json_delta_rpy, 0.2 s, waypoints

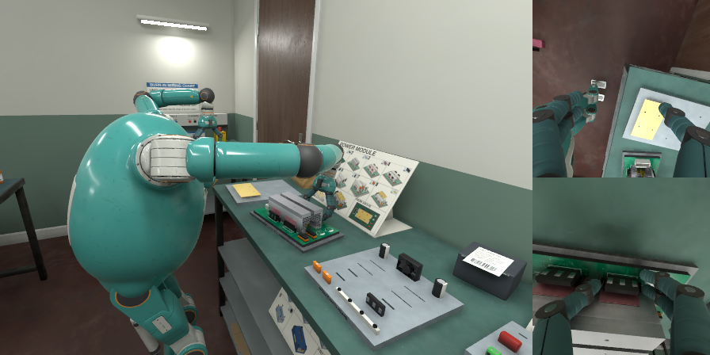R 541 -127 50, -27 -5 -96, 34 -94 -5, 55, tips 0 -37 145, 12 33 146, -12 36 147. L 267 403 220, -1 0 -100, 99 15 -1, 105, tips 0 62 145, 12 -61 147, -12 -61 147. Base. Camera -19 -864 482, 41 86 -31, 91 -42 2

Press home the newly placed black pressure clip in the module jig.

{"right": {"position": {"x": 0.0, "y": 0.0, "z": 8.0}, "thumb": {"thumb_x": 0.0, "thumb_y": 0.9, "thumb_z": 0.0}, "index": {"index_x": 0.0, "index_y": 1.8, "index_z": 0.0}, "middle": {"middle_x": 0.0, "middle_y": -0.4, "middle_z": 0.0}}, "left": {"position": {"x": 0.0, "y": 0.0, "z": -0.1}, "grip": 0.84, "thumb": {"thumb_x": 0.0, "thumb_y": -0.5, "thumb_z": -0.4}, "index": {"index_x": 0.0, "index_y": -0.4, "index_z": -0.1}, "middle": {"middle_x": 0.0, "middle_y": -0.4, "middle_z": -0.1}}}
